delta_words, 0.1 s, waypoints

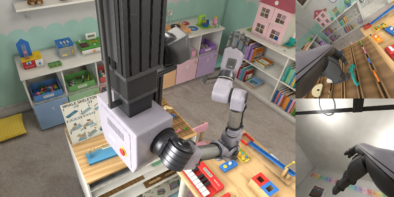R 366 479 936, 39 -4 92, 0 -100 -4, 96, tips 15 -12 123, 26 105 124, 5 106 125, -16 106 122, -40 102 103. L 141 1290 1284, 3 100 2, -72 4 -69, 13, tips 15 -27 124, 22 -66 125, 5 -43 74, -11 -40 66, -27 -38 59. Base. Camera 1388, 1 64 77, 100 -2 0

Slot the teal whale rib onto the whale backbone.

R right 0 tipleft 1t500500500i500500500r500500500 L down 16 tipaway 0 open 1t500500500i500500500m500500500r500500500l500499500 B500500500
